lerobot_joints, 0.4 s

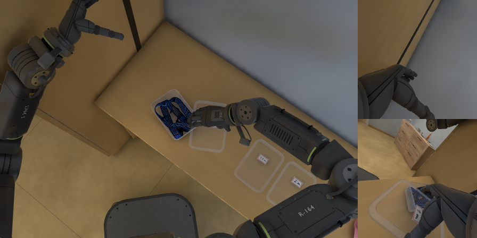R joints 81 77 -111 109 117 -39 -65, 398 -281 90, -2 2 -100, 27 96 1, 81, tips 14 -21 97, 18 101 98, 4 102 99, -10 101 96, -24 89 85. L joints 57 15 -36 99 -120 33 -119, 569 -83 505, -1 -99 -13, -90 6 -43, 81, tips 13 10 103, 18 -89 104, 3 -89 105, -11 -90 102, -24 -88 86. Torso joints 724. Camera 197 -154 1033, 25 -4 -97, -14 -99 0
{"right_j1.pos": 80.6, "right_j2.pos": 77.2, "right_j3.pos": -111.4, "right_j4.pos": 108.8, "right_j5.pos": 116.9, "right_j6.pos": -38.9, "right_j7.pos": -65.3, "right_grip.pos": 100, "right_thumb_x.pos": 14.0, "right_thumb_y.pos": -21.2, "right_thumb_z.pos": 97.4, "right_index_x.pos": 17.7, "right_index_y.pos": 101.2, "right_index_z.pos": 98.0, "right_middle_x.pos": 3.8, "right_middle_y.pos": 101.9, "right_middle_z.pos": 99.1, "right_ring_x.pos": -10.3, "right_ring_y.pos": 101.0, "right_ring_z.pos": 95.8, "right_little_x.pos": -23.7, "right_little_y.pos": 88.9, "right_little_z.pos": 84.8, "left_j1.pos": 57.0, "left_j2.pos": 14.5, "left_j3.pos": -35.8, "left_j4.pos": 99.3, "left_j5.pos": -120.4, "left_j6.pos": 33.3, "left_j7.pos": -119.0, "left_grip.pos": 100, "left_thumb_x.pos": 12.6, "left_thumb_y.pos": 10.3, "left_thumb_z.pos": 103.3, "left_index_x.pos": 17.8, "left_index_y.pos": -89.0, "left_index_z.pos": 104.3, "left_middle_x.pos": 3.3, "left_middle_y.pos": -89.5, "left_middle_z.pos": 105.3, "left_ring_x.pos": -10.6, "left_ring_y.pos": -90.1, "left_ring_z.pos": 102.1, "left_little_x.pos": -23.6, "left_little_y.pos": -87.9, "left_little_z.pos": 85.8, "t1.pos": 724.5}

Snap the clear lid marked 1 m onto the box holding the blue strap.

{"right_j1.pos": 80.3, "right_j2.pos": 65.3, "right_j3.pos": -108.6, "right_j4.pos": 99.6, "right_j5.pos": 123.1, "right_j6.pos": -49.4, "right_j7.pos": -79.2, "right_grip.pos": 100, "right_thumb_x.pos": 10.8, "right_thumb_y.pos": -16.8, "right_thumb_z.pos": 99.2, "right_index_x.pos": 17.7, "right_index_y.pos": 89.9, "right_index_z.pos": 103.0, "right_middle_x.pos": 3.8, "right_middle_y.pos": 97.8, "right_middle_z.pos": 100.8, "right_ring_x.pos": -9.8, "right_ring_y.pos": 95.5, "right_ring_z.pos": 98.1, "right_little_x.pos": -23.6, "right_little_y.pos": 88.8, "right_little_z.pos": 84.9, "left_j1.pos": 57.0, "left_j2.pos": 14.5, "left_j3.pos": -35.8, "left_j4.pos": 99.3, "left_j5.pos": -120.4, "left_j6.pos": 33.3, "left_j7.pos": -119.0, "left_grip.pos": 100, "left_thumb_x.pos": 12.6, "left_thumb_y.pos": 10.3, "left_thumb_z.pos": 103.3, "left_index_x.pos": 17.8, "left_index_y.pos": -89.0, "left_index_z.pos": 104.3, "left_middle_x.pos": 3.3, "left_middle_y.pos": -89.5, "left_middle_z.pos": 105.3, "left_ring_x.pos": -10.6, "left_ring_y.pos": -90.1, "left_ring_z.pos": 102.1, "left_little_x.pos": -23.6, "left_little_y.pos": -87.9, "left_little_z.pos": 85.8, "t1.pos": 724.4}
